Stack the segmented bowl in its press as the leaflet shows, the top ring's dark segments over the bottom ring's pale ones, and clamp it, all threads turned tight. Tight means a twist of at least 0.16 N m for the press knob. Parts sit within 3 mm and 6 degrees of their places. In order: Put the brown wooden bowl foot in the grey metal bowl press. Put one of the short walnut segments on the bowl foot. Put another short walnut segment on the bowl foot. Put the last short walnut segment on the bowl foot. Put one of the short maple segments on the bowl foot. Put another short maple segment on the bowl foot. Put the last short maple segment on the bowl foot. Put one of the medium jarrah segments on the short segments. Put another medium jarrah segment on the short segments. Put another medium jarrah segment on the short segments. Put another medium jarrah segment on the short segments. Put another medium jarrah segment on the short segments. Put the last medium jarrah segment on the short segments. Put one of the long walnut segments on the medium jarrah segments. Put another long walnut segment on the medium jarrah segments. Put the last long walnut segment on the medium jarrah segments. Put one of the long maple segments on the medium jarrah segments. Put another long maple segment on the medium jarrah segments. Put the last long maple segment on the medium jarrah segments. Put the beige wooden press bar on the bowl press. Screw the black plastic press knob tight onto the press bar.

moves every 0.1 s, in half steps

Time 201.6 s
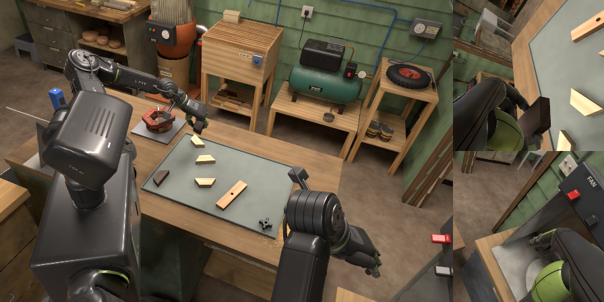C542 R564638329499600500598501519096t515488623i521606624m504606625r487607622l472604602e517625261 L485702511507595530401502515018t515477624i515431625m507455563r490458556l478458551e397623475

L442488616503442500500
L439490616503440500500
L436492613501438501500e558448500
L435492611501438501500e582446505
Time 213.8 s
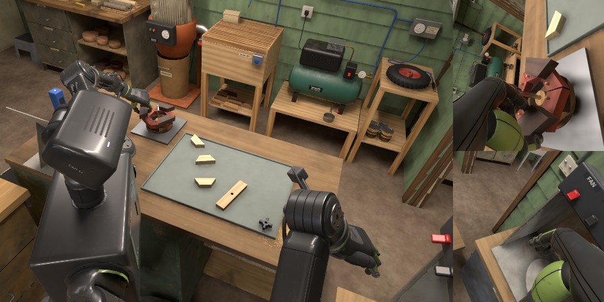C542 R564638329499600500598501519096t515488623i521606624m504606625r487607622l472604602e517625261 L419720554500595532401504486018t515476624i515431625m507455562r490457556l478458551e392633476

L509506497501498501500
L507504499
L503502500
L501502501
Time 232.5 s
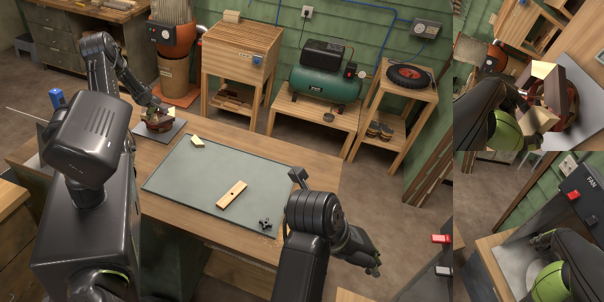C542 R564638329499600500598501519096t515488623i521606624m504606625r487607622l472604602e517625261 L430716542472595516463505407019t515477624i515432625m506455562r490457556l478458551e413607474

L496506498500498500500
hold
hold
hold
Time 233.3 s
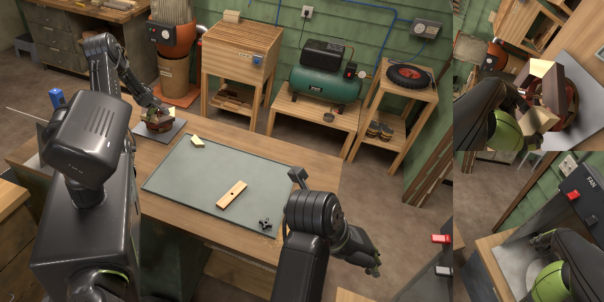C542 R564638329499600500598501519096t515488623i521606624m504606625r487607622l472604602e517625261 L430717542469594516463503407019t515477624i515432625m506455562r490457556l478458551e415608475

L501508501500502506500
L501508501498502504500
L500506503500500503500
L501506504
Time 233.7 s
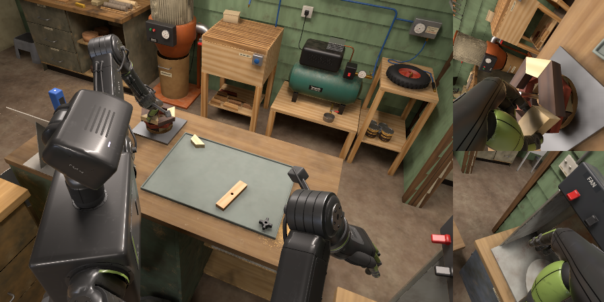C542 R564638329499600500598501519096t515488623i521606624m504606625r487607622l472604602e517625261 L430719543466593515462502407019t515477624i515432625m506455562r490457556l478458551e418609477

L501506501
L500504500
hold
L499500499
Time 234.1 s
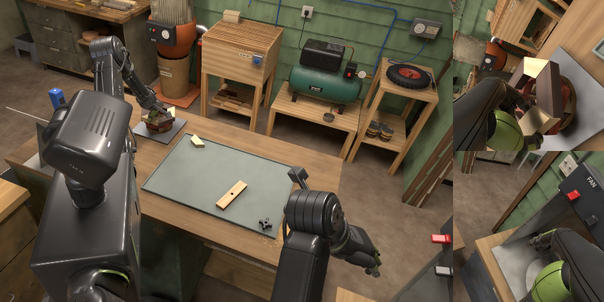C542 R564638329499600500598501519096t515488623i521606624m504606625r487607622l472604602e517625261 L431720544466593516462502407019t515477624i515432625m506455562r490457556l478458551e418611478

L499504499
L499506499
L499506499
L500506497
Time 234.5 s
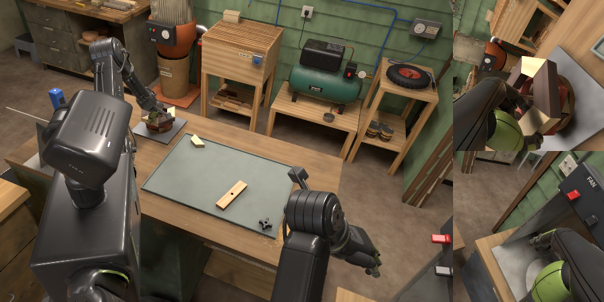C542 R564638329499600500598501519096t515488623i521606624m504606625r487607622l472604602e517625261 L431722544466593516462502408019t515477624i515432625m506455562r490457556l478458551e418612478

L499504496
hold
L497500497
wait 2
Lt500483495i502516496
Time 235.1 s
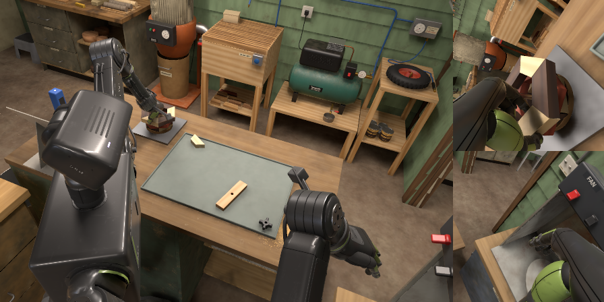C542 R564638329499600500598501519096t515488623i521606624m504606625r487607622l472604602e517625261 L431723544467593516462502407018t514477624i515432625m506455562r490457556l478458551e417613479

Lt500492499i501508499
L497498494t500501500i500499500
Lt500503500i500498500
Lt500504500i500496500
Lt501506500i501494500m500501503r500502502l500501502
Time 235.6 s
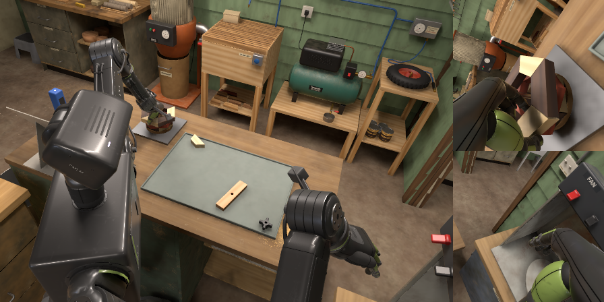C542 R564638330499600500598501519096t515488623i521606624m504606625r487607622l472604602e517625261 L431723543467593515462502408023t514480624i514428625m506455562r490457556l478458551e417613479

Li501494500m500502507r500501504l501503503
Li500497500m500502507r500503504l501502505
Lt500501500m500501507r500501505
Lm500500505r500500504l500500503
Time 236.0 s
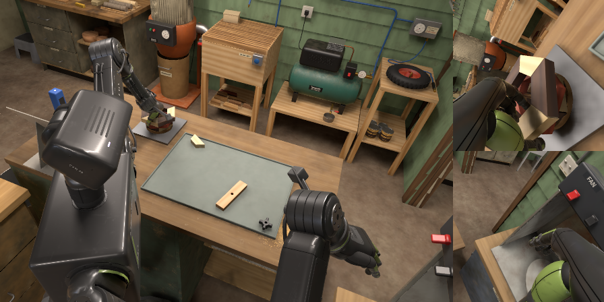C542 R564638329499600500598501519096t515488623i521606624m504606625r487607622l472604602e517625261 L431723543467593516462502407029t515484624i515423625m506457569r490460560l479461555e417613479

Lr500500504
L497496497m500499502r500500502l500500502
L496492496t500499500r500500502
L497478497l501500502
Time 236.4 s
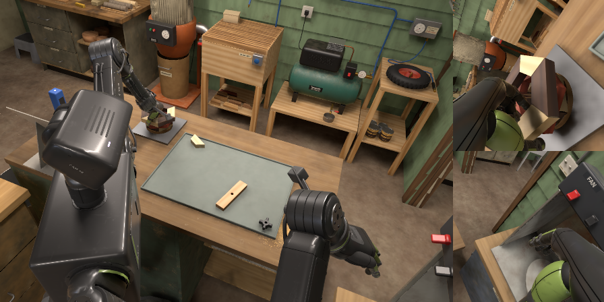C542 R564638329499600500598501519096t515488623i521606624m504606625r487607622l472604602e517625261 L430723543466593516462502408029t515484624i515423625m506456574r490460564l478461558e417612478

L499462496r500500501
L499442496e525454477
L503426497499502499500t500499500i500501500e532444467
L528422501496508493500
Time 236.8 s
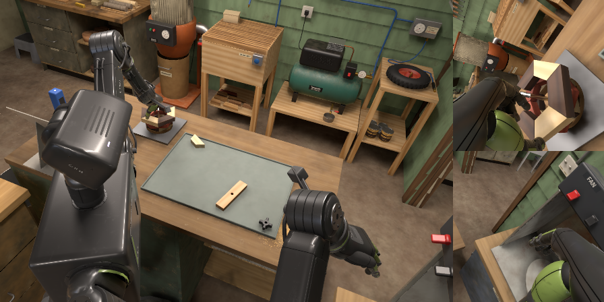C542 R564638329499600500598501519096t515488623i521606624m504606625r487607622l472604602e517625261 L430711543467593516462502408029t515483624i515423625m506456574r490460566l479461560e421603473

L557432502492516483500
L588466500487526474500
L611502495481534468500
L618528485477540467500
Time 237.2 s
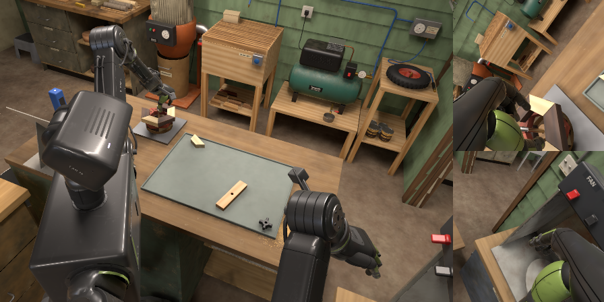C542 R564638329499600500598501519096t515488623i521606624m504606625r487607622l472604602e517625261 L446703543482598512449501414028t515483624i515424625m506456574r490460566l479461560e423600471

L611542478475540468500
L601556470475538471500
L592568463474536472500
L570574464478528480500
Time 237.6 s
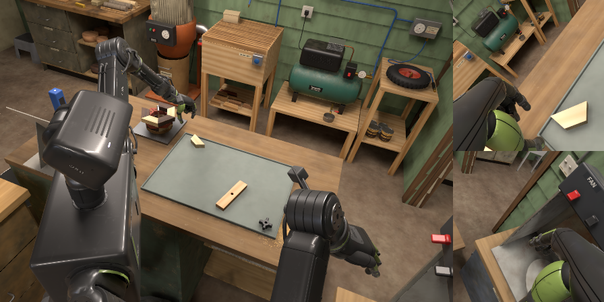C542 R564638330499600500598501519096t515488623i521606624m504606625r487607622l472604602e517625261 L473716537508599492424501435028t515483624i515424625m506456574r490460566l479461560e422615481

L549574470483520485500
L527566480489514491500
L510550490495506494500
L502526496
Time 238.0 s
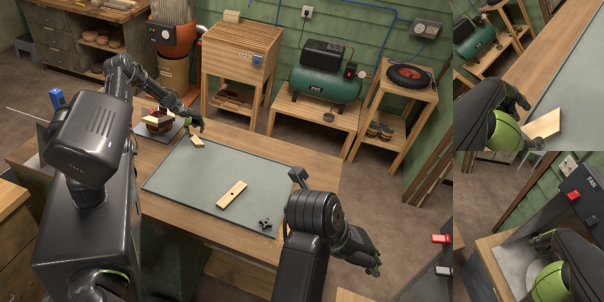C542 R564638330499600500598501519096t515488623i521606624m504606625r487607622l472604602e517625261 L480730532513597481418500443028t515483624i515424625m506456574r490460566l479461560e423630486

L499506496
hold
hold
L499516499
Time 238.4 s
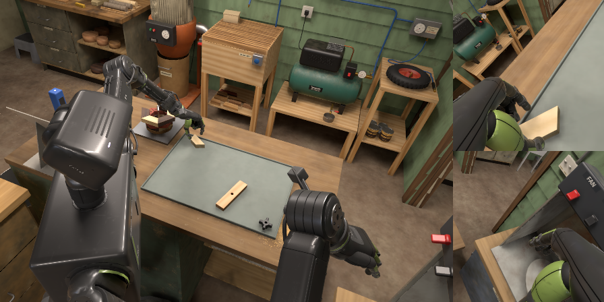C542 R564638329499600500598501519096t515488623i521606624m504606625r487607622l472604602e517625261 L481731532514597481418501443028t515483624i515424625m506456574r490460566l479461560e422631487

L500534500
L500538497
L499532499t500495500i500505500
L497518497
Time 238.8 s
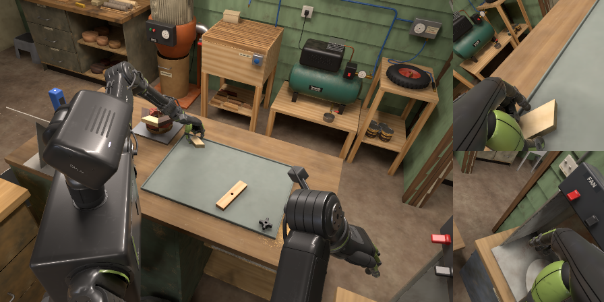C542 R564638330499600500598501519096t515488623i521606624m504606625r487607622l472604602e517625261 L481739532514597481418501443026t515482624i515425625m506456574r490460566l479461560e422638488

Lt500495500i500505500
L497496497t500496500i500505500
Lt500496500i500505500
Lt500498499i500503499
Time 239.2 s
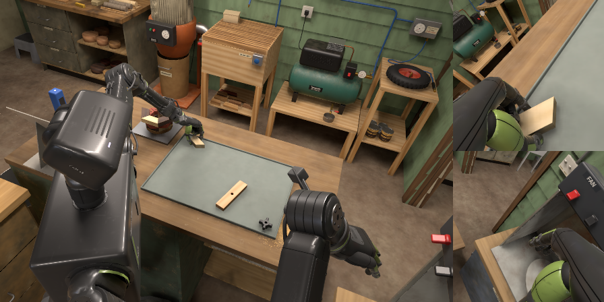C542 R564638329499600500598501519096t515488623i521606624m504606625r487607622l472604602e517625261 L481740532514597482418501443020t515478625i515429626m506456574r490460566l479461560e422639488

Lt500491498i501509498m500500498r500500498l500500498
Lt501485496i502515496m500500497r500500497l500500497
L500494497t501483496i502516496m500500497r500500497
L499478496t502483496i503517496m500500497r500500497l501499497
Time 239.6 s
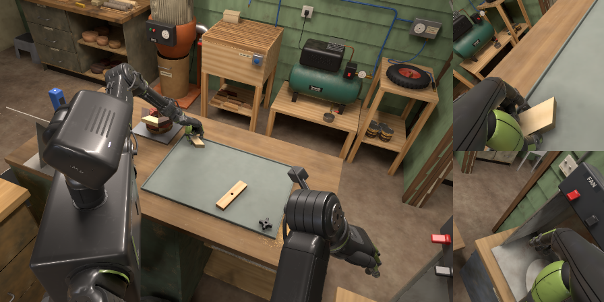C542 R564638329499600500598501519096t515488623i521606624m504606625r487607622l472604602e517625261 L481740532514597481418501443018t515476624i515431625m506456571r490460563l479461557e422639488

L499458499m500500497r500500497
L497438503503496500500i502516496m500500497r500500497l501499498
L494428514504490499500t502483496m500500497r500500497l500500498
L487428545513474496500
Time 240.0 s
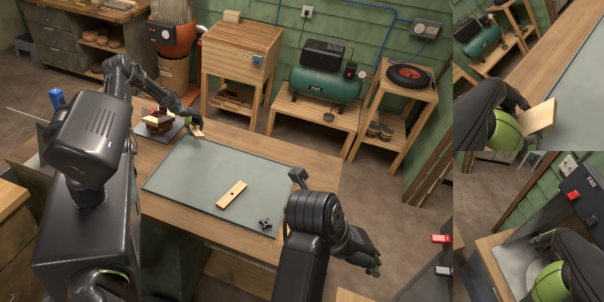C542 R564638329499600500598501519096t515488623i521606624m504606625r487607622l472604602e517625261 L480727535516598485422503438018t515477624i516431625m506456567r490460559l479460554e422629486

L478434576520456495500m500500497r500499497l500500498
L465442594523444492500
L456454596523442489500m500500497l500499498
L452464584522444488500e439542497
